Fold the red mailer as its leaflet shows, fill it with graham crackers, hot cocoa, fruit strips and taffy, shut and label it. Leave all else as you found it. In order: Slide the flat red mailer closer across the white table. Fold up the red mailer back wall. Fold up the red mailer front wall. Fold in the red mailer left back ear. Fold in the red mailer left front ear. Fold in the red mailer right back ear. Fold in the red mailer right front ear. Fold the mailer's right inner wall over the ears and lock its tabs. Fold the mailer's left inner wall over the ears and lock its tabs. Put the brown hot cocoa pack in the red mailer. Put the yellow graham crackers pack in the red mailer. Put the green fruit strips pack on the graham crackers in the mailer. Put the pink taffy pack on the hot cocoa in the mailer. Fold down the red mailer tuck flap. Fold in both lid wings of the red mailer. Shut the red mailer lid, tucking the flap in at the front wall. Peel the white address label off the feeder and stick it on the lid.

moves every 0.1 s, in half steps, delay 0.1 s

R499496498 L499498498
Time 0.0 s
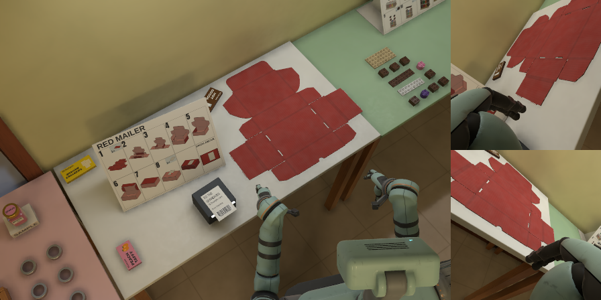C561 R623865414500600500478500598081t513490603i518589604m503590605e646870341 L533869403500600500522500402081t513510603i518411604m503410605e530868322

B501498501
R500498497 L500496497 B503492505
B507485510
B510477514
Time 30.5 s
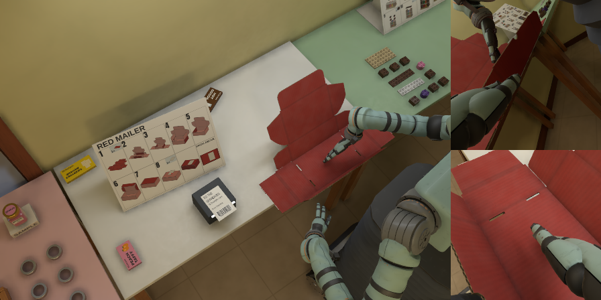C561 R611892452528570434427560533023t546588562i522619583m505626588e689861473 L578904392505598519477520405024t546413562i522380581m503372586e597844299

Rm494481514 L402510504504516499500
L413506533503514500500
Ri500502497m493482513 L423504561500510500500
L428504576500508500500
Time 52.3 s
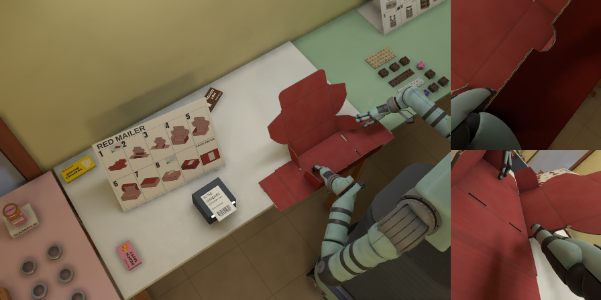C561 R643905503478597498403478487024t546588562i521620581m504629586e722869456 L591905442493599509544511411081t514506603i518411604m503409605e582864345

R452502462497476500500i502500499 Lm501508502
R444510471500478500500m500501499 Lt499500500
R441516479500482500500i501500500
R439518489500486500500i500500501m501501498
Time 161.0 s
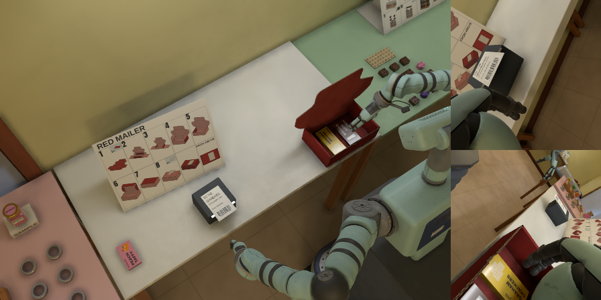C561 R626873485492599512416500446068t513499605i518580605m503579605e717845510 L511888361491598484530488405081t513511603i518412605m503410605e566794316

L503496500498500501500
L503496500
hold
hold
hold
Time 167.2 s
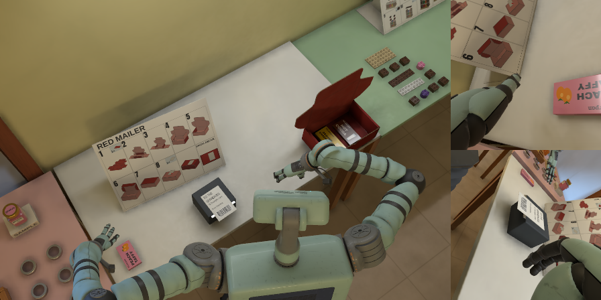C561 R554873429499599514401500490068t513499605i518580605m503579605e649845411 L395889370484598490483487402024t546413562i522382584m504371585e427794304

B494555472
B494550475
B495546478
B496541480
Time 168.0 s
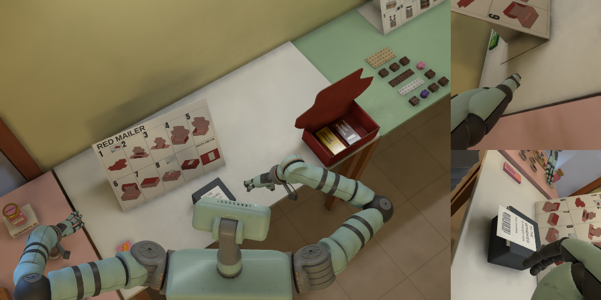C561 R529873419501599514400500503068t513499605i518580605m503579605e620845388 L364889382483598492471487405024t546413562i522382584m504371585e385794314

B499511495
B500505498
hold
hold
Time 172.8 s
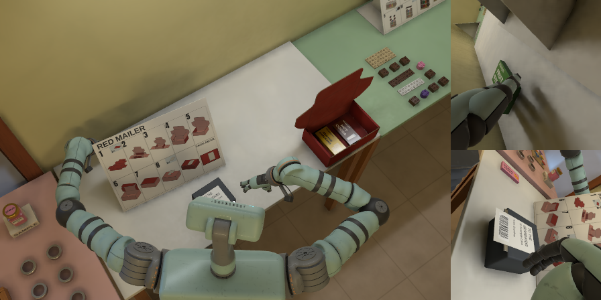C561 R527873419501599514400500504068t513499605i518580605m503579605e616845386 L384906476482594528413498451025t546413562i522379580m504371585e381845385

L479498481498500504500
L471496475497500505500m500501502
L466494471497500505500m500500501
L459492466495500507500
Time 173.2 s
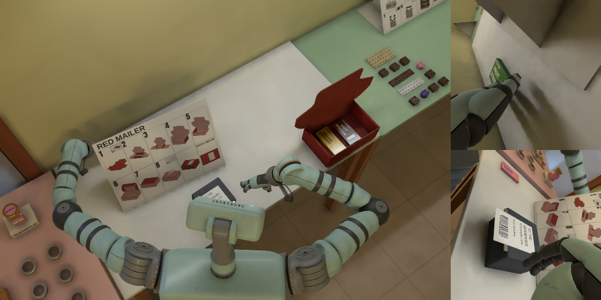C561 R527873419501599514400500504068t513499605i518580605m503579605e616845386 L379906472480594526413495451026t546413562i522379580m504369584e379844383

L458490465494500508500
L455490465494500508500
L455490465495500507500
L456490463495500507500
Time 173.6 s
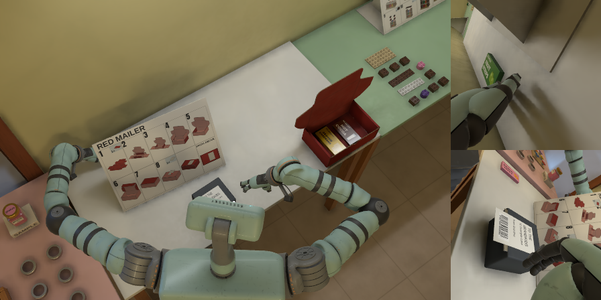C561 R527873419501599514400500504068t513499605i518580605m503579605e616845386 L369905465475594523414489451025t546413562i523380581m504371586e375841378

L456490463494500508500
L456488463494500508500m500498498
L456488463494498508500
L458488465492498509500
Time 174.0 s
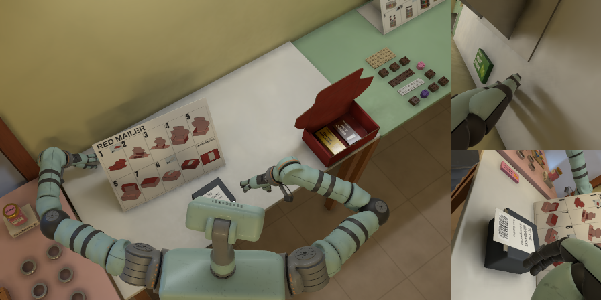C561 R527873419501599514400500504068t513499605i518580605m503579605e616845386 L359903457470594519414482452025t546413562i523380581m504370585e373839374

L458488465491498508500
L459488464492498506500m500501501
L458488462494500508500m500501501e495484491
L459488464494500508500m500501501
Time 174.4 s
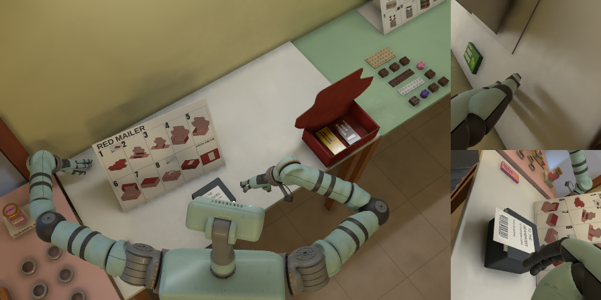C561 R527873419501599514400500504068t513499605i518580605m503579605e616845386 L349902450464593513416475452025t546413562i523380581m504370585e371836371

L461488465494498508500
L463488468494498508500
L469490472494498508500
L473490473495498507500
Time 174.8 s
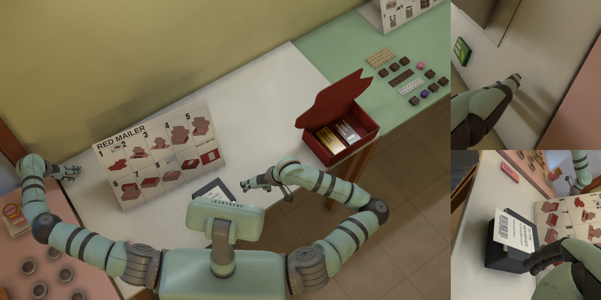C561 R527873419501599514400500504068t513499605i518580605m503579605e616845386 L340900443459591508418468452025t546413562i523380581m504371585e370833368

L477488475495496504500
L487478482496494501500
L500470487496492498500
L509468490496488495500
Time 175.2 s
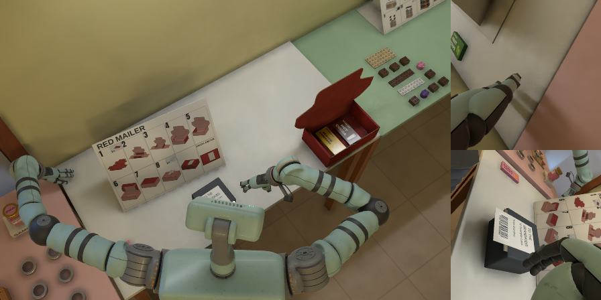C561 R527873419501599514400500504068t513499605i518580605m503579605e616845386 L335897438457590504421464451025t546413562i523380581m504371585e369831367

L512468490495482494500
L515470487496476493500
L518472485498474491500
L518474485497474490500
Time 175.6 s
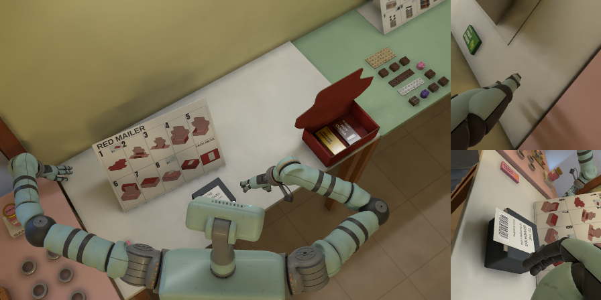C561 R527873419501599514400500504068t513499605i518580605m503579605e616845386 L338891436462592495427466440025t546413562i523380581m504371585e369826364

L517476486495474491500
L512484490498484494500
hold
hold
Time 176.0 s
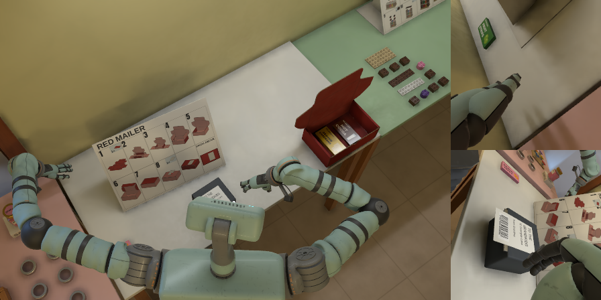C561 R527873419501599514400500504068t513499605i518580605m503579605e616845386 L341888434468594488435469431025t546413562i523380581m504371585e368821361

hold
Lt502501502i499501502m500501501
Lt516515510i498508509m500506506
Lt518540525i497515514m500516512
Lt500563536i496522517m500530516
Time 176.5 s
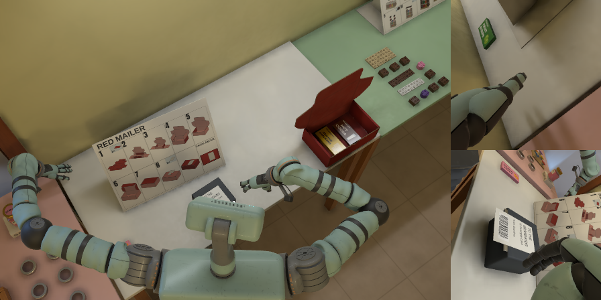C561 R527873419501599514400500504068t513499605i518580605m503579605e616845386 L341888434468594488435469431028t556420568i521384587m504375589e368821361

Lt464576533i497522514m500530513
Lt455561518i498517509
Lt465536504m500511502
Lt483518498
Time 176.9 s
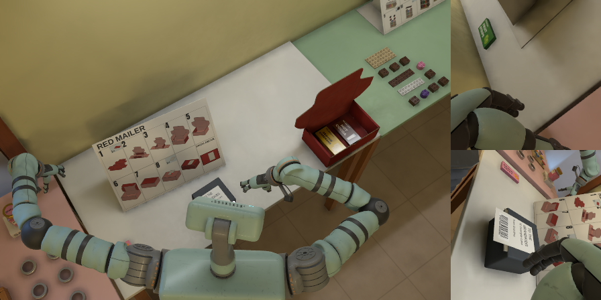C561 R527873419501599514400500504068t513499605i518580605m503579605e616845386 L341888434468594488435469431079t527499606i518409603m504407605e368821361

Lt491508498
L508496504501494494500t494502499i500502501m500502500
L517498512502484483500
L525500518502476475500t498499500
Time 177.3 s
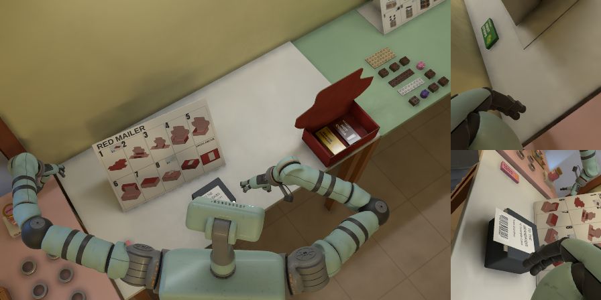C561 R527873419501599514400500504068t513499605i518580605m503579605e616845386 L342888435472595487436471429081t514509604i518411604m504411605e368821361

L527500519504474473500
L527498519502476475500
L527498519501476473500
L527498519503474472500
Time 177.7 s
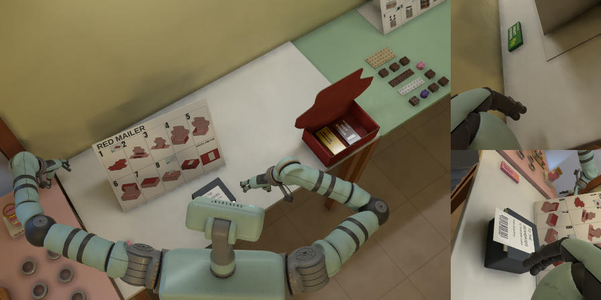C561 R527873419501599514400500504068t513499605i518580605m503579605e616845386 L348889439494599485446484417081t513509604i518412605m504412605e369825364

L528500518504474473500e501530504
L527500517504474473500e500536497
L526502515504474473500e498538501
L527502517503476472500e503536500
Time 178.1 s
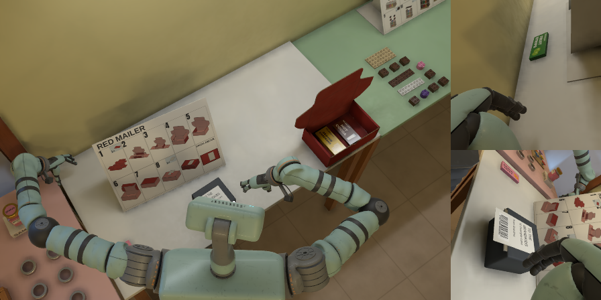C561 R527873419501599514400500504068t513499605i518580605m503579605e616845386 L355890444518598488462496408081t513509604i518412605m504412605e369831365

L528500518503476472500e503536500
L528502518504474473500e500536497
L527502517504474473500e502538493
L527502517503474472500e503540495
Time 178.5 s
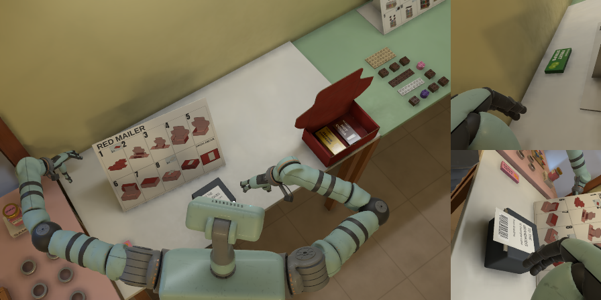C561 R527873419501599514400500504068t513499605i518580605m503579605e616845386 L361890449539592495480503402081t513509604i518412605m504412605e369838364

L527502517503474472500e504542492
L528502515504476473500e504542489
L530502517504476473500e507544489
L531502518504474473500e509548490
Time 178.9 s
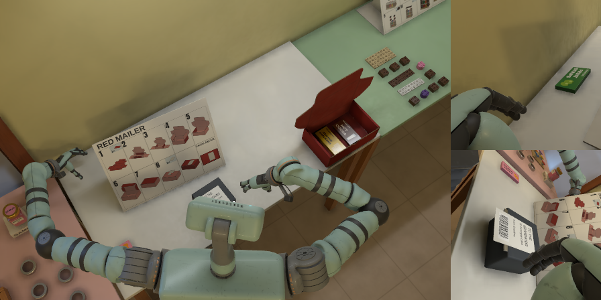C561 R527873419501599514400500504068t513499605i518580605m503579605e616845386 L367891453557582506500507400081t513509604i518412605m504412605e369846361

L534504522504474473500e512548493
L539506528505476472500
L548508538507476474500
L553508545508478475500
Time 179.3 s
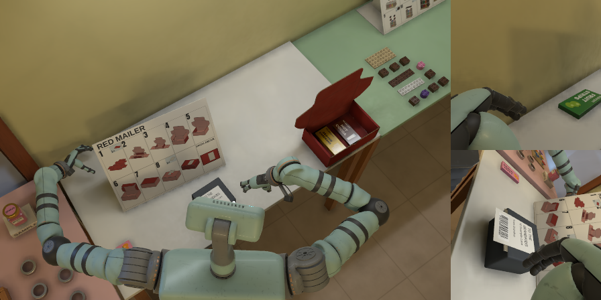C561 R527873419501599514400500504068t513499605i518580605m503579605e616845385 L375893460571568520521508403081t513509604i518412605m504412605e371856359

L556510545509478477500
L555510540509480480500
L552508537509486482500
L551506536508490485500
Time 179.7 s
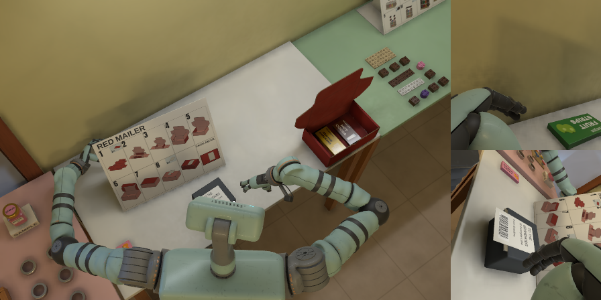C561 R527873419501599514400500504068t513499605i518580605m503579605e616845386 L387895470577554535537508407081t513509604i518412605m504412605e375863361

L548506533507492489500
L548508530505494491500
L548506530505496491500
L536504522504496492500
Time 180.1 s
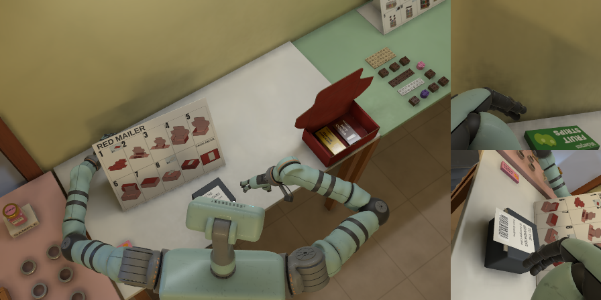C561 R527873419501599514400500504068t513499605i518580605m503579605e616845386 L398897478579545541542509410081t513509604i518412605m504412605e380869366

L518498509
hold
L500496497
hold
L503500500
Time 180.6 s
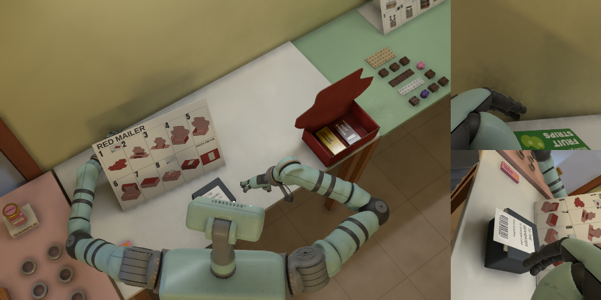C561 R527873419501599514400500504068t513499605i518580605m503579605e616845386 L401898480580542543544509411081t513509604i518412605m504412605e383872368

L510506502501500502500
L514510504504502502500
L512510505
L510510502504500502500
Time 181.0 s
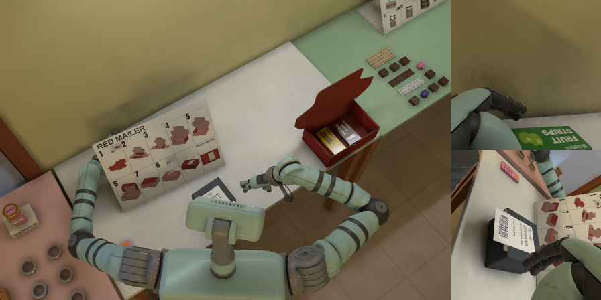C561 R527873419501599514400500504068t513499605i518580605m503579605e616845386 L403900481580542543543510410081t513509604i518412605m504412605e385873369

L508512501504500502500
L504510499
hold
hold
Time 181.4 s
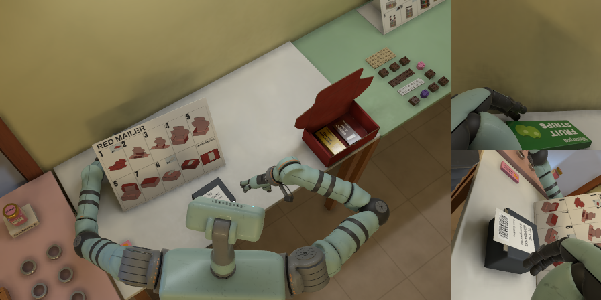C561 R527873419501599514400500504068t513499605i518580605m503579605e616845386 L404903482580542544543512410081t513509604i518412605m504412605e388876370

Lt500494501i500503501m500504501
Lt500488501i500508501m500510501
L502496499t500486500i500511500m500513500
Lt500488500i500510500m500511500
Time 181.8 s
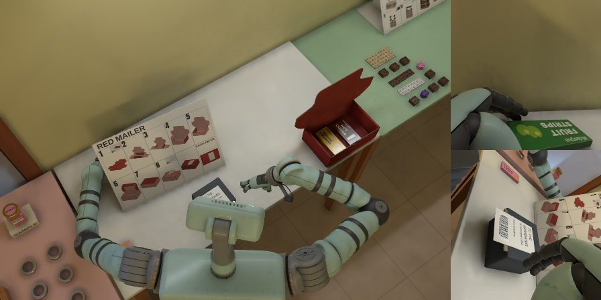C561 R527873419501599514400500504068t513499605i518580605m503579605e616845386 L404903482580542544543512410069t513500605i518419606m504418606e388877370

Lt500496500i500509500m500511500
Lt500495500i500504500m499505500
Li500503500m499505500
Li500503500m500503500
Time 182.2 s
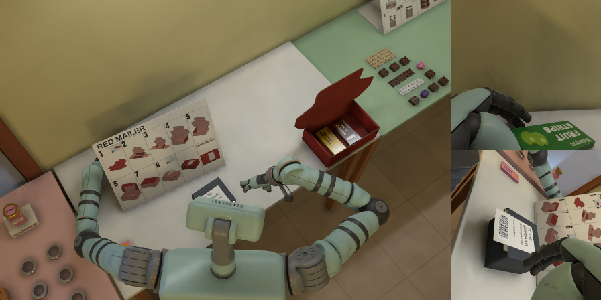C561 R527873419501599514400500504068t513499605i518580605m503579605e616845386 L404903482580542544543512410050t513492605i517428606m503429605e388877370

Lt500499500i500499500m500501500
Lt500494500i500502500m500501500
Lt500489499i500505499m500503499
Lt500486498i500508499m500505499
Lt500489499m500506499
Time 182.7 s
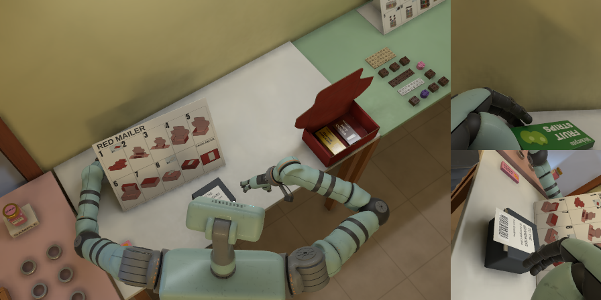C561 R527873419501599514400500504068t513499605i518580605m503579605e616845386 L404903482580542544543512410044t513487604i517433605m503429606e388877370

Lt500492499i500504500m500509499
Lt500495500i500500501m501508499
Lt499497500i500498500m501507499
Lt499498500i500497500
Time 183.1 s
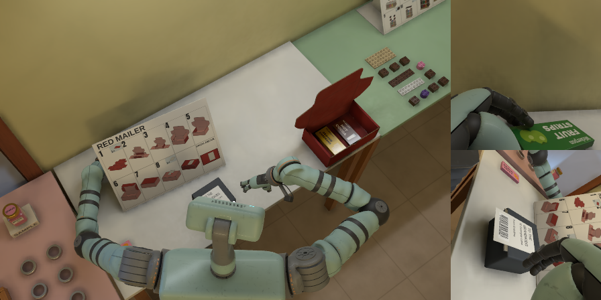C561 R527873419501599514400500504068t513499605i518580605m503579605e616845386 L404903482580542544543512410041t513487605i517437605m503429606e388877370

L499496496t499498500m500504500
L490496491500500503500t500499500i500501500m500501500
L479494484499502506500i500501500
L471494477498502507500t500493499i500504500m500503499
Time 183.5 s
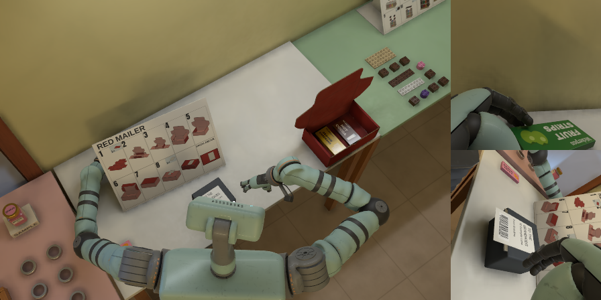C561 R527873419501599514400500504068t513499605i518580605m503579605e616845386 L402903481579543543542513410044t513488605i517435605m503429606e387876370

L467494473498500510500t500487498i500507499m500505499
L459494466496500514500t500485498i500508499m500507499
L454494463493500516500t500490498i500504499m500506499e465466477
L452494464490500516500t499494499i501500500e464460478
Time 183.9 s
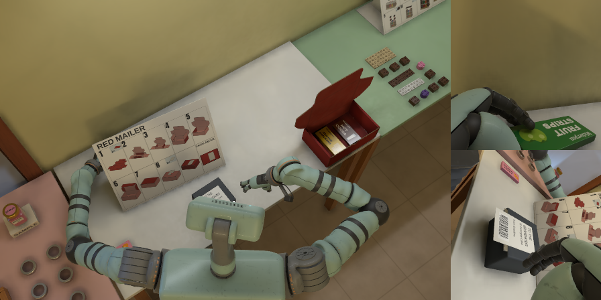C561 R527873419501599514400500504068t513499605i518580605m503579605e616845386 L394903475575551542541514410037t514484604i517443604m503427606e383873365

L451494463488500517500t499497499i500497500m501507499e471464480
L451494463491500518500t499498500i500496501m501506499e475468479
L451494463493500516500t499498500e478470480
L452496462492502515500t499498500i500497501m500505500e482476481
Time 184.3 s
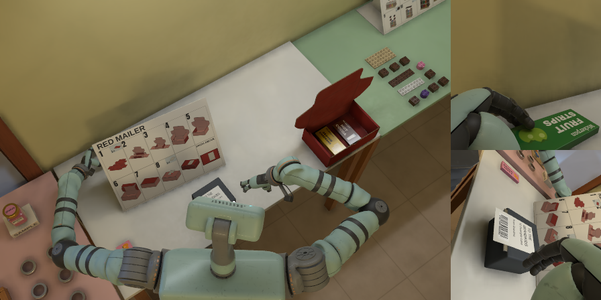C561 R527873419501599514400500504068t513499605i518580605m503579605e616845386 L382903467568563538540512409040t513486604i518440605m504427605e375865359

L452494462492502515500t499498500m500504500
L450494461493500514500
L450496461493500514500t500498500
L454496463493500511500t500498500
